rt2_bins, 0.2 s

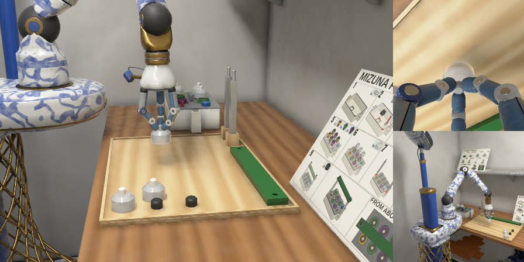R 376 -264 116, 1 -3 -100, 93 37 0, 9, tips 0 -12 146, 11 7 145, -11 7 145. Base. Camera 315 -1283 394, 14 95 -28, 99 -15 0

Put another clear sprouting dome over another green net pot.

0 135 164 137 129 129 128 255 128 128 128 128 128 128 128 128 128 128 128 128
